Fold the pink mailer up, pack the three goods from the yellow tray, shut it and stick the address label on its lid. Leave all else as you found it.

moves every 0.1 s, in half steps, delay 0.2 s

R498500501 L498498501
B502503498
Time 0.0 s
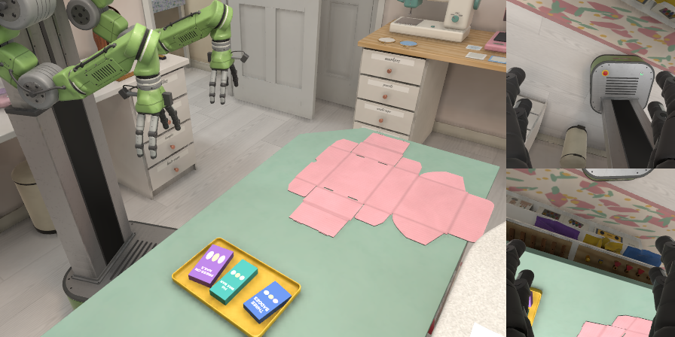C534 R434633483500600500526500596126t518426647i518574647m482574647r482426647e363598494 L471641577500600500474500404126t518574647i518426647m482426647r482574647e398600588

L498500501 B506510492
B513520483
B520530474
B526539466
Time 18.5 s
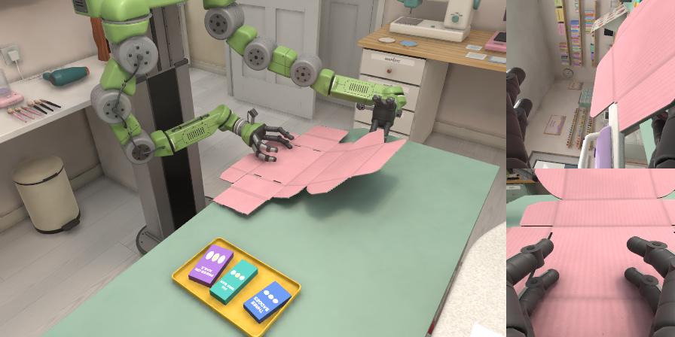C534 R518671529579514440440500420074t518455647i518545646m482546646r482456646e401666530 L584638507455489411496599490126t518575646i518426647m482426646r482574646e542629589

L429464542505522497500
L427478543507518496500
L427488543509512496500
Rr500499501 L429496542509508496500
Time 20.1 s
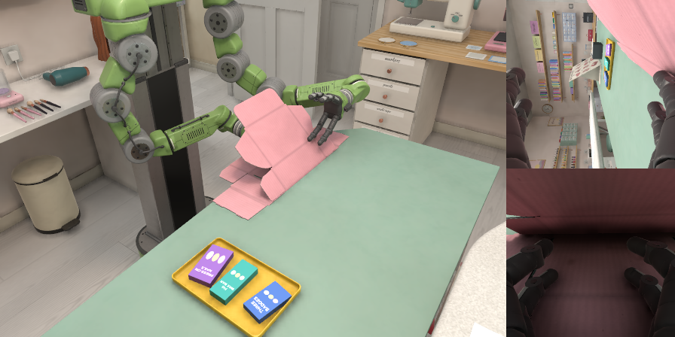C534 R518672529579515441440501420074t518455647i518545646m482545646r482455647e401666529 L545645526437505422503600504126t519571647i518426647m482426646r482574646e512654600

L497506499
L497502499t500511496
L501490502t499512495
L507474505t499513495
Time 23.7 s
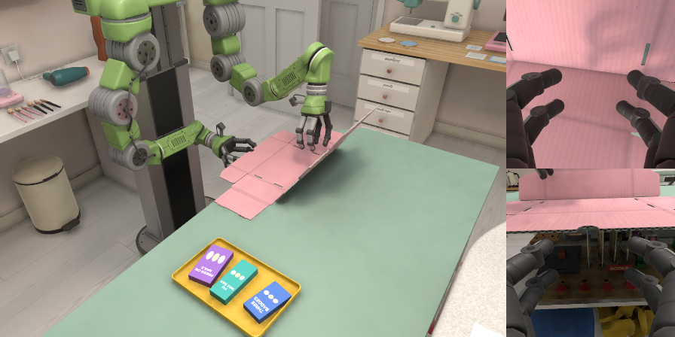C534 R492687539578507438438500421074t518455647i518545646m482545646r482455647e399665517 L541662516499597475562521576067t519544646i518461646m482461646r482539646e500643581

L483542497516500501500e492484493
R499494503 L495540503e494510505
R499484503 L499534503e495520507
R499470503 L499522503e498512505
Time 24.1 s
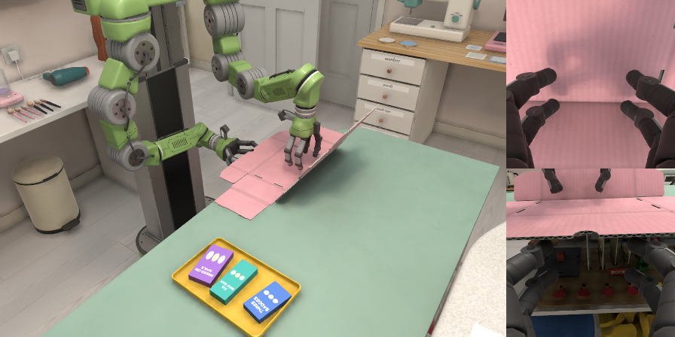C534 R495687536579507439439501421074t518455647i518545646m482545646r482455647e397665518 L534672513500600501562499579070t519543647i518458647m482457647r482542647e496634575

R499464503 L499514503e499508503
R504460498e499496498 L499514503e499506503
R508454494 Li500499501
R513452491 Lm500499500
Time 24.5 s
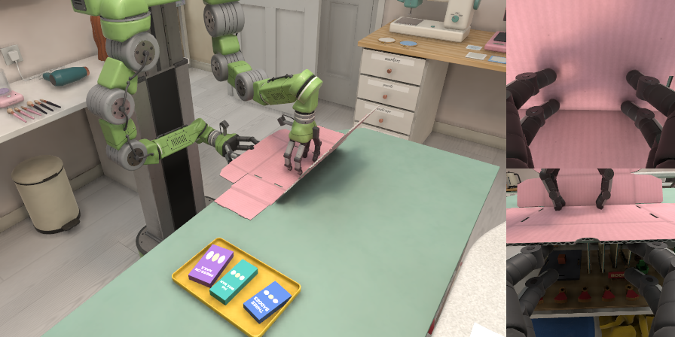C534 R495683537579507439439500421074t518455647i518545647m482545646r482455647e397664517 L534675513500600499562500578070t519543647i518458646m482458646r482543646e496636576

R520452486
R526454480
R532450475 Lt499499500i500498502
R536442473
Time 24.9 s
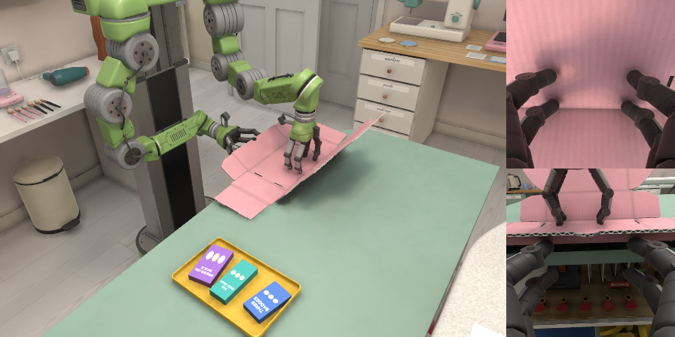C534 R496675535579507439439501421074t518455647i518545646m482545646r482455647e395664518 L534674513500600500562500578070t519544646i518458646m482457647r482543646e496635575

R540434469i500501501
R542442468
R540466469 Li500498501m500501500
R537488471i500499500m500500501 Li500498501
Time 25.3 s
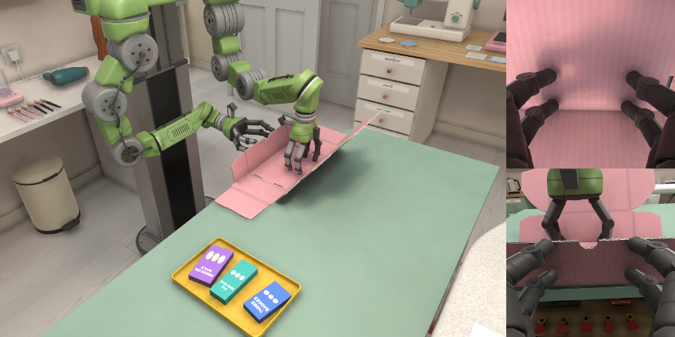C534 R504662529579507438438501421074t518455647i518545646m482545646r482455647e394663522 L534675513500600500562500579070t518543646i518458647m482456646r482543646e496635576

R533502472 Lt501500500
R531512476m500499501 Lr500501501
R528516480
R523516484
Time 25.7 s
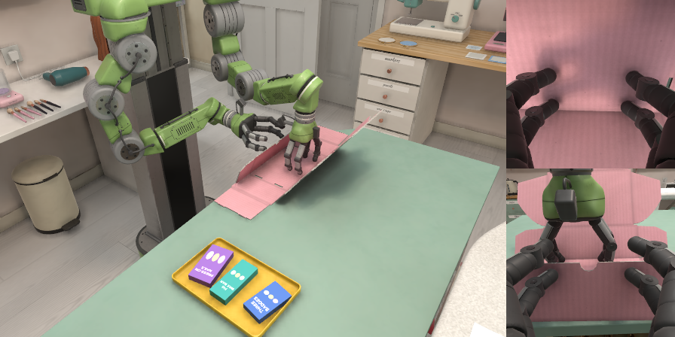C534 R511658524579507439438500421074t518455647i518545647m482546646r482455647e395664526 L534675513500600499562501579070t518543646i518457647m482457646r482543646e496636576

R516516488 Li500497501
R511512490
R508508494
R500500500
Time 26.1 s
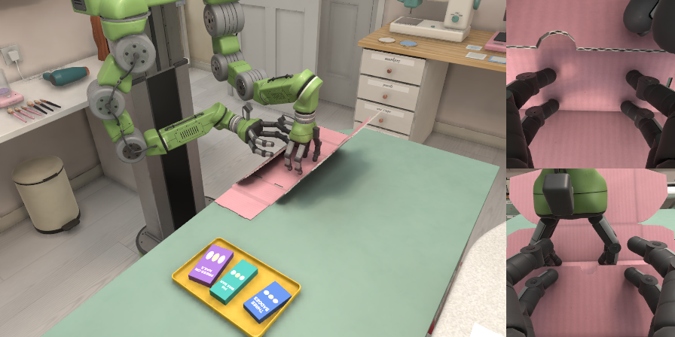C534 R516661520578507438438500421074t518455647i518545647m482546647r482455647e396665529 L534675513500600499562500579070t519543646i518457647m482457646r482542646e496636576

R490490507r500501500 Lr500502501
R478484518
R465480528m500499500
R455494536
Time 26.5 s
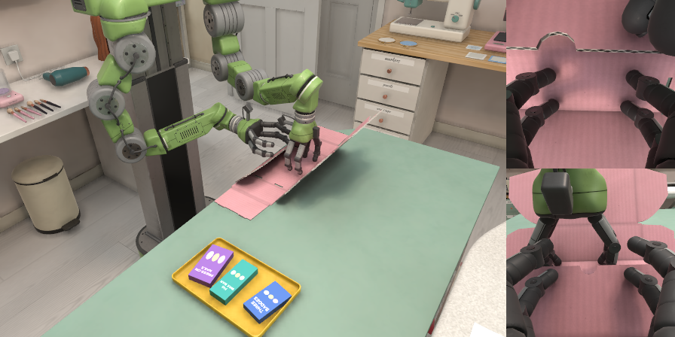C534 R516661520578507438438500421074t518455647i518545647m482545647r482455647e396664529 L534675513500600499562500579070t519543646i518457647m482457646r482542647e496636576

R452512539
R452522539 L499510503r500503500
R452516539 L499500503
R453506536 L496494504
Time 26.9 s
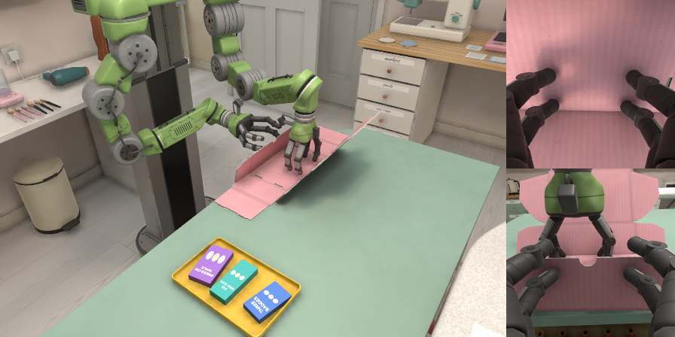C534 R507659527579507439439500421074t518455647i518545647m482544647r482455647e394663523 L534675513500600500562500579070t519543646i518457647m482457646r482542647e496636576

R457500535m500501500e506500486 L491492509r500501500e492488511
R467498528e510504488 L489492510i500499500r500499500e490488512
Li500502499
R494500505
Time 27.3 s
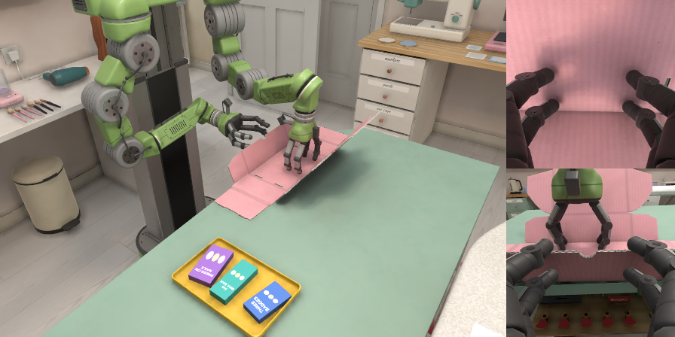C534 R498662534579507439439500421074t518455647i518545647m482544647r482455647e395662518 L534674514500600500562500579072t519543646i518455648m482457646r482545647e495634576

Lr500499500
hold
hold
hold
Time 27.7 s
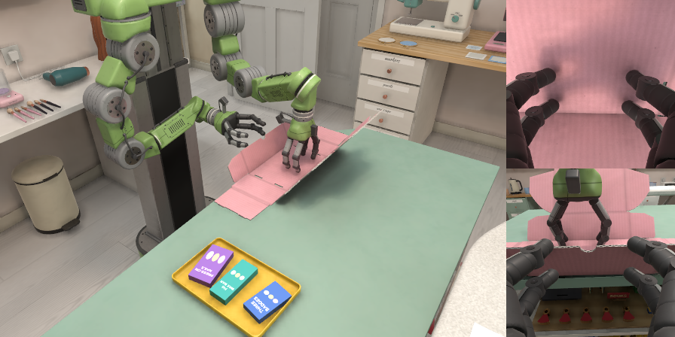C534 R496661536579507439439500421074t518455647i518545647m482545647r482455647e396663517 L533674514500600500562500579070t519543646i518457647m482457646r482544647e494633577

L499500503
R500500504
hold
hold
hold
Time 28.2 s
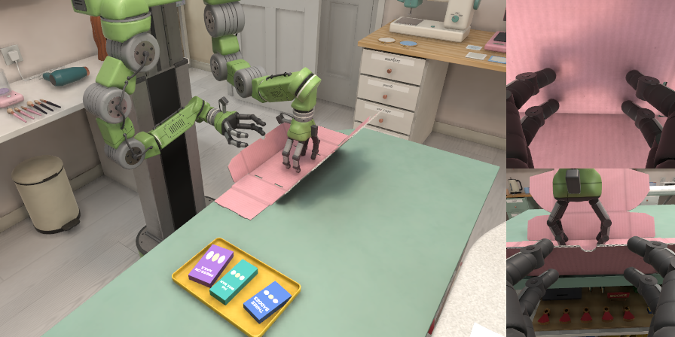C534 R496662536579507439439500421074t518455647i518545647m482545647r482455647e396663517 L533674514500600500562500579070t519543646i518457647m482457646r482543647e494633577

L499474503t500494500i500506500m500506500r500495500
Re500502500 L499448503t500489500i500511500m500511500r500489500e500454500
L498422501t500488500i500512500m500512500r500488500
R498498501 L498414501t500488500i500512500m500512500r500488500
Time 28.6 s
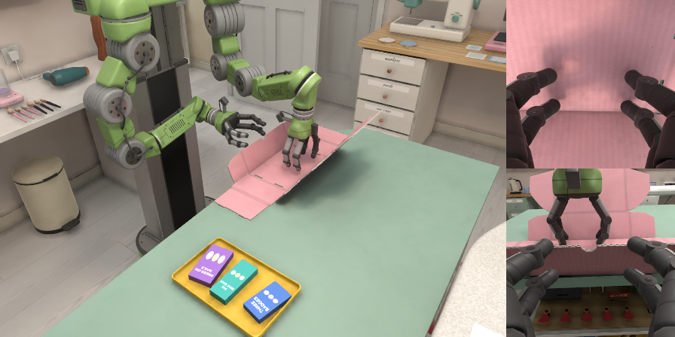C534 R496662536579507439439500421074t518455647i518545647m482545647r482455647e396663517 L533673515500600500562500579068t519542646i518458647m482458647r482543647e494632577

L498414501t500490500i500511500m500511500r500488500
L499426503t500494499i500510498m500510498r500490498
L499454503t500499500i500502500m500501500r500498500
Lt500498499i500504499m500503499r500496499
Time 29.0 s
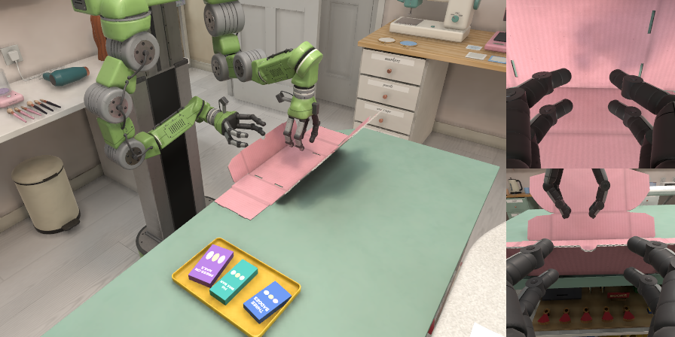C534 R496661536579507439439500421074t518455647i518545647m482545647r482455647e396663517 L533654514500600500562500579035t519525646i518474647m482474647r482526647e495619577

Lt500490497i500514496m500514496r500485496
Lt500499501i500501501m500501501r500499501
Lt500498500i500504499m500503499r500496499 B499500500
Lt500505502i500493502m500493502r500507502 B491500500
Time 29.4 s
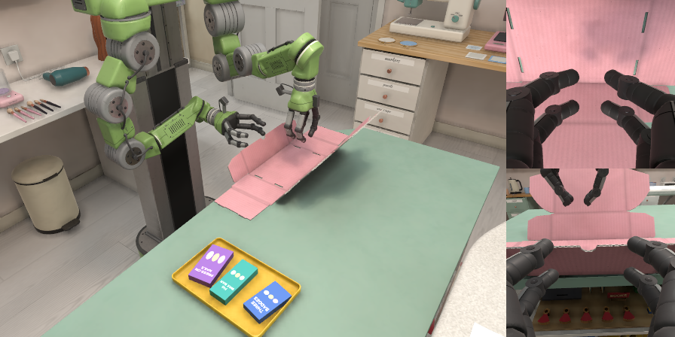C534 R496661536579507439439500421074t518455647i518545647m482545647r482455647e396663517 L533650515500600500562500579019t519519645i518484644m482483644r482516644e495614576

L498498501 B477500500
B461501501
B449501501
B442501501
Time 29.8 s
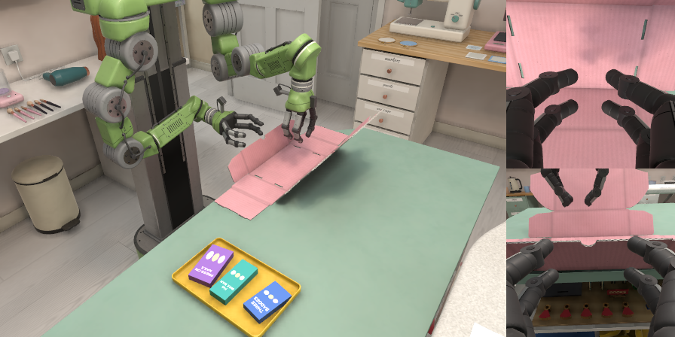C534 R494662537579507439439500421074t518455647i518545647m482545647r482455647e393663519 L531651516499600501562500579027t519522646i518479646m482479646r482521646e492614579

B443501501
B449501501
B461501501
B476500500
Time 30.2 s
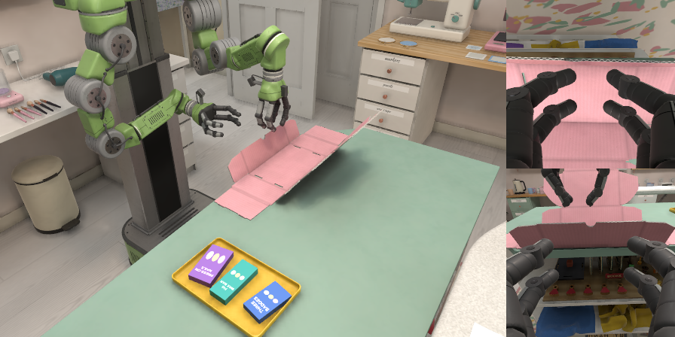C534 R475661553579506439439500421074t518455647i518545647m482545647r482455647e376663533 L512650532500600500562500579030t519523647i518478646m482477646r482522646e475614593

hold
hold
hold
hold
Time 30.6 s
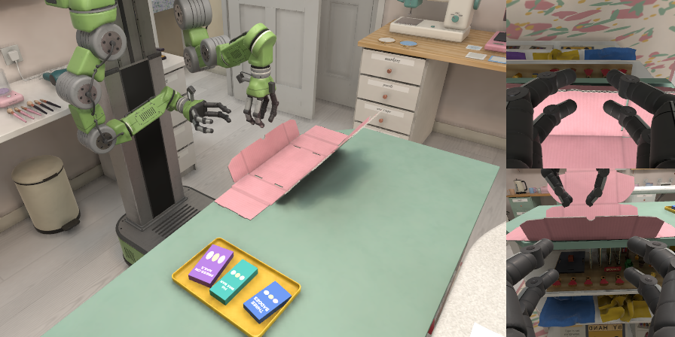C534 R466661560579506439439500421074t518455647i518545647m482545647r482455647e367663540 L503650539500600500562500579030t519523647i518477646m482477646r482522646e466614599

hold
hold
R499494498504500496500t500505500i500495500m500495500r500505500 L521498483
R504490489509500491500t500510500i500490500m500490500r500510500 L547502459
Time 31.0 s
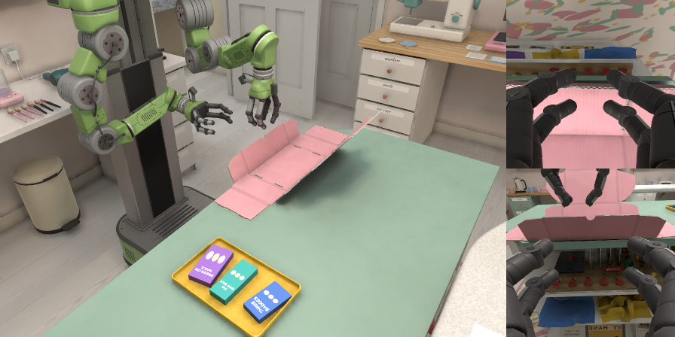C534 R467661559579507439439500421074t518455647i518545647m482545647r482455647e367663539 L504650538500600500562500579030t519523647i518477646m482477646r482522646e466614599

R509480473518500482500t500507500i500493500m500493500r500506500 L567504442
R512468461525500474500t500507499i500490499m500490499r500510499 L568508439
R512456443529500468500t500502500i500498500m500498500r500502500 L553532454
R514450429527498464500t500503499i500496499m500496499r500504499 L531564473496500497500
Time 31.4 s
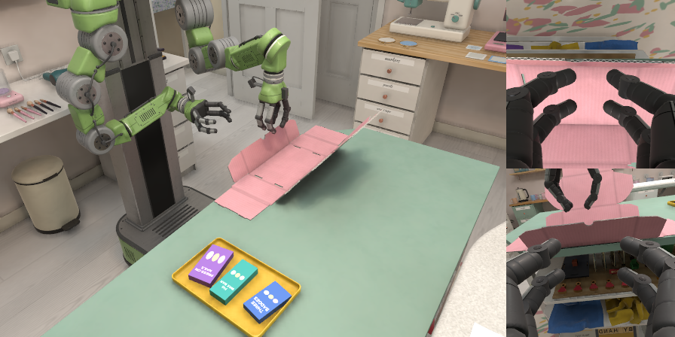C534 R468659557579506439439510421059t518463647i518538647m482538647r482462647e365663539 L512651531499600501562500579030t519523647i518477646m482477646r482522646e472612592

R516452419525496465500t500512498i500484497m500484497r500516497 L510588493
R516456416520496468500t500501500i500499500m500499500r500501500 L497590504
R516462416514496473500t500498501 L485572514
R517466418508496476500 L478550522
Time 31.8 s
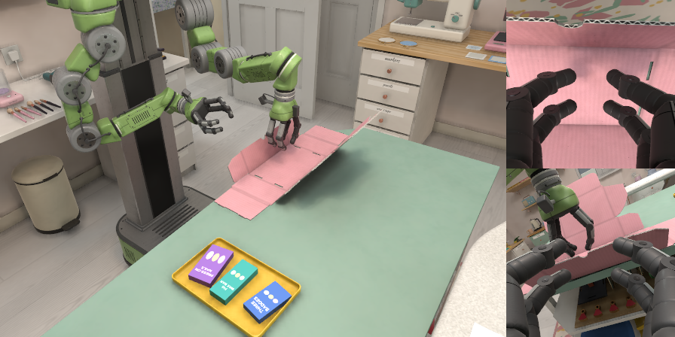C534 R472649540581498441447541426039t518472645i518527645m482527645r482473645e355661542 L520664524499600501562500579030t519523647i518477646m482477646r482522646e478618585

R518474420504496480500 L470522526
R518478420500494482500 L469508527
R518484420497492481500 L468500525
R520488419493490481500 L469500527
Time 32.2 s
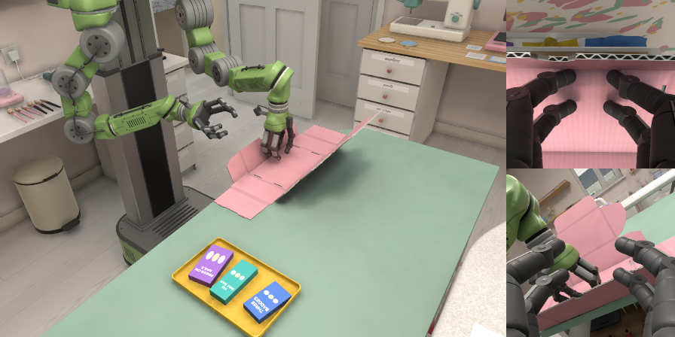C534 R476643523581489443456553427050t518467647i518533647m482533646r482467646e349661555 L515673528500600500562500579030t519523647i518477646m482477646r482522646e474628590

R522494418490486485500 L470500526
R523498415487482487500 L470500526
R525504414483478488500 L469500524
R525508416480476492500 L468500525
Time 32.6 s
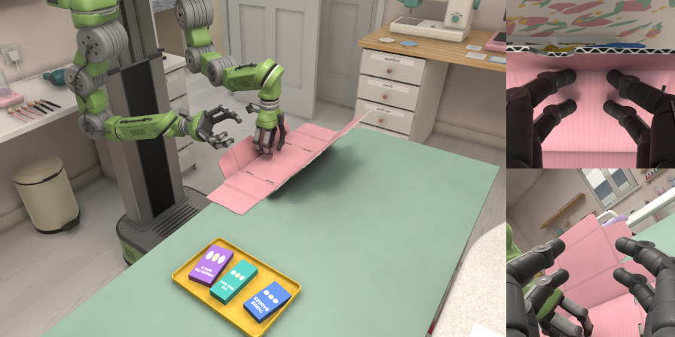C534 R481640507584476451469554422050t518467647i518533647m482533646r482467646e357664569 L509673533501600499562500579030t519523647i518477646m482477646r482522646e469630595

R521510429482476495500 L469500524
R516512443484476499500 L473498522
R516512452486476503500 L493494508
R517514454487474504500 L518490491
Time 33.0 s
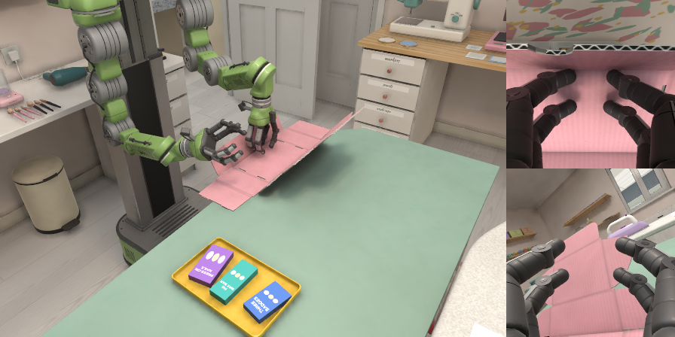C534 R486641491589466469486545412050t518467647i518533647m482533646r482467646e375672566 L503673537501600500562500579030t519523647i518477646m482477646r482522646e465632601

R520516454487470506500 L538490486
R520520454487468509500 L544492489
R518518460487470511500 L545496496
R514518464489470514500 L545498500
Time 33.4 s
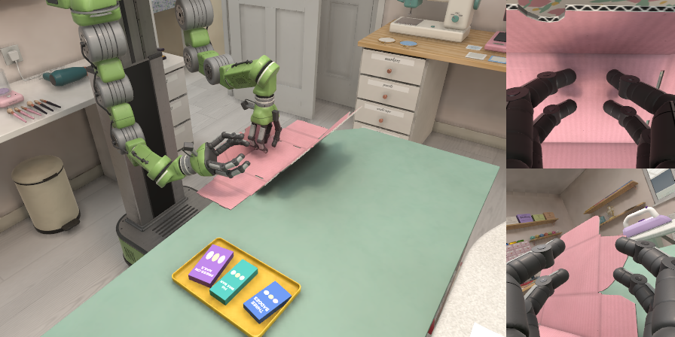C534 R490645482594466490503536407050t518467647i518533647m482533646r482467646e386673554 L507672536500600500562500579030t519523647i518477646m482477646r482522646e466630599

R515520468494466519500 L546498502
R516522470495464522500 L546498502
R516522474498466523500 L547500499
R512522479499470525500 L543506501
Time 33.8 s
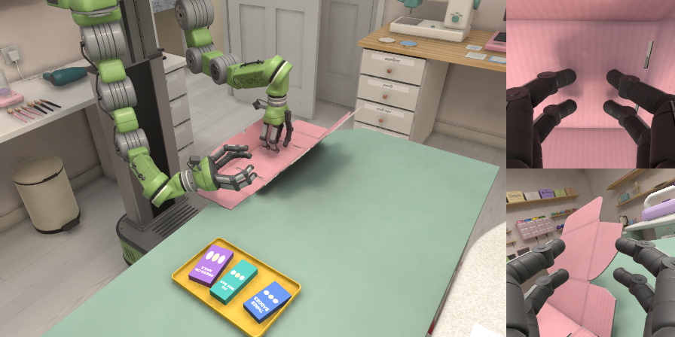C534 R493649475596476514522532408050t518467647i518533647m482533646r482467646e395669536 L516672536500600500562500579030t519523647i518477646m482477646r482522646e472629596

R512524483504466531500 L528516502
R513526487508464538500 L513524503
R511526490512466543500 L504518503
R509526496513470545500
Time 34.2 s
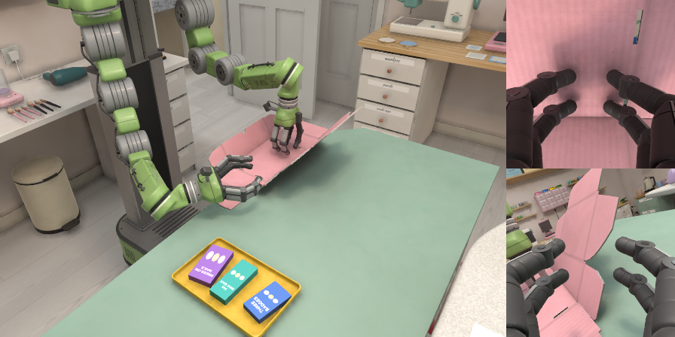C534 R496655471593493537536539415050t518467647i518533647m482533646r482467646e402661519 L524674535500600500562500579030t519523647i518477646m482477646r482522646e477628594

R509526500515472548500 Lm500500501
R508522503518474549500 Lr500501501
R505518506516480546500 Lt499500500i500499501
R504514509511486537500 Lr500502501
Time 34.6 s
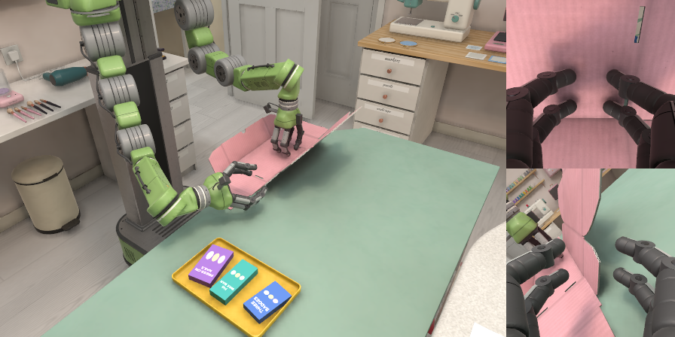C534 R497661470583513554539556427050t518467647i518533647m482533646r482467646e410649505 L524675535500600500562500579030t519523647i518478646m482477646r482522646e477629594

R502510508509490527500
R500504504506494517500
R500500504503498510500
Lm500499501
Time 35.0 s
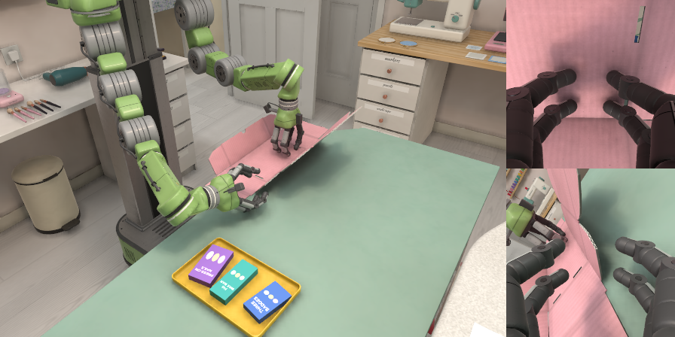C534 R497665471570528566529573438050t518467647i518533647m482533646r482467646e416638498 L524675535500600500562500579029t518523647i518478646m482478647r482522647e477629594

Li500498501
Lt501500500
Lr500503500
Lm500498500
R501500502
R503498501 Li500497501r500502501
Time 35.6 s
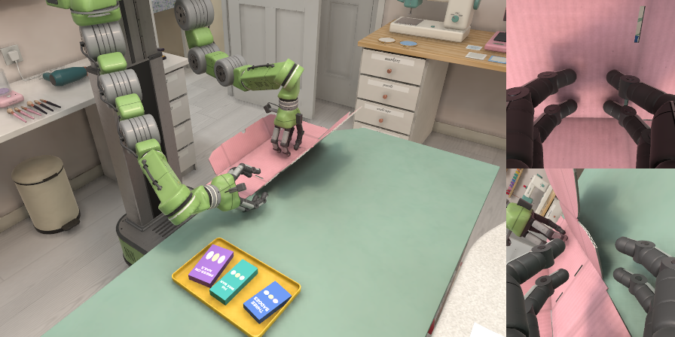C534 R497665471569529566527574439050t518467647i518533647m482533646r482467646e417637497 L524675535500600499562500579029t519523647i518478647m482478647r482523646e477629594

Lr500501501
Lt499500500
hold
Lm500499501
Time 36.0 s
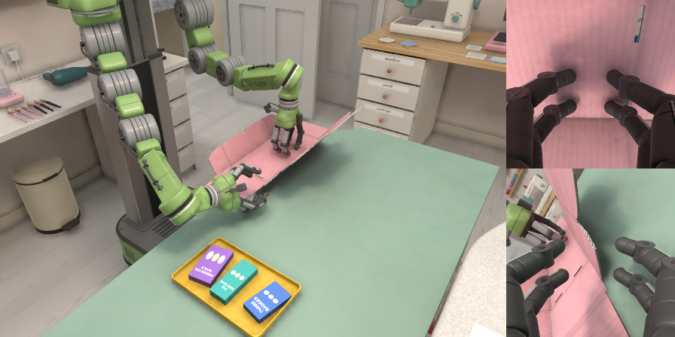C534 R498665471569529566527574439050t518467647i518533647m482533646r482467646e417636497 L524675535500600500562500579030t519523646i518477646m482477646r482524646e477629594

R504498513501500502500
R517494534505500506500 Lr500501501
R521492547507500505500
R521494547
R504498540 Li500497501
R484500535496496496500
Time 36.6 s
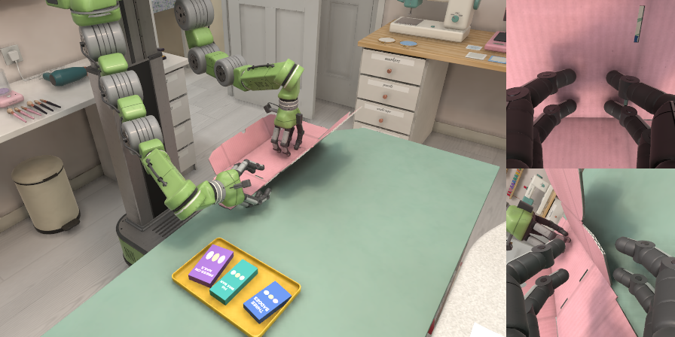C534 R500664476568529567525577441050t518467647i518533647m482533646r482467646e418640501 L524675535500600500562500579030t518523646i518477647m482477647r482523647e477629594

R468496534493492490500
R464486536493490486500
R471480541495490485500m500498500 Lm500499500
R484478544497488486500
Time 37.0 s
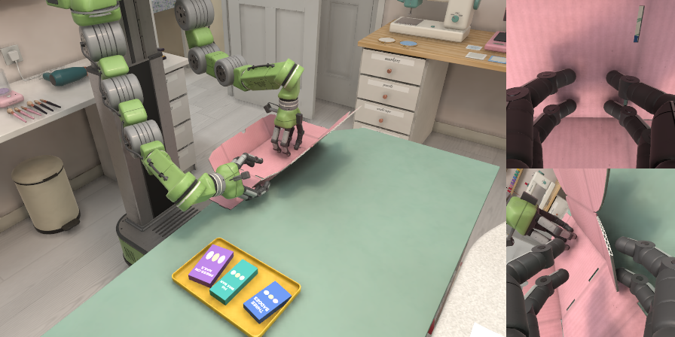C534 R498664484568529567528574439050t518467647i518533647m482535647r482467646e415647507 L524675535500600500562500579030t518523646i518477647m482477647r482523647e477629594

R500480545500488487500m500497500
R516484541504490489500m500496500
R527490536503492492500
R530496530500490491500
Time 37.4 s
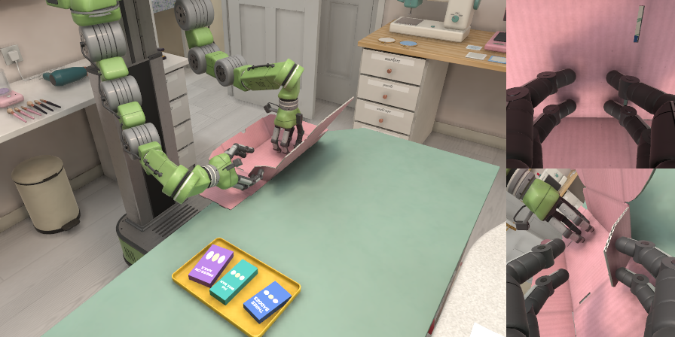C534 R494660492566524571540569440050t518467647i518533647m482535647r482467646e412652512 L524675535500600500562500579030t518523646i518477647m482477647r482523647e477629594

R513502505496492493500m500501500
R485504470i500499500m500501500 Lr500501500
R465508439498502501500
R464512427498506501500 Lm500501500
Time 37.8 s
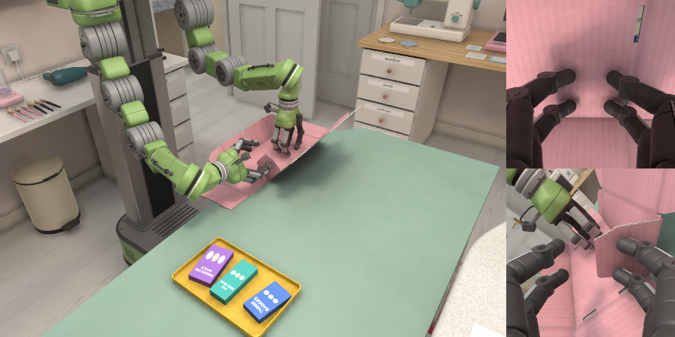C534 R499659497563521575547567442051t518467647i518534646m482532647r482467646e415651513 L524675535500600500562500579030t518523646i518477647m482476647r482523647e477629594

R482518424496512500500
R509526428490522498500
R534524447488524499500
R550514475489520501500
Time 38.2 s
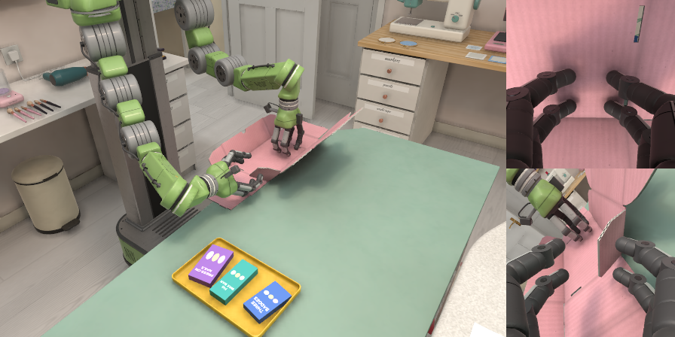C534 R493662483566521572545566440050t518467647i518533647m482533647r482467646e414645504 L524675535500600500562500579030t518523646i518477646m482477646r482523646e477629594

R550504511495512498500
R534500550500506496500
R522500567504502494500 Lr500500501
R524498562
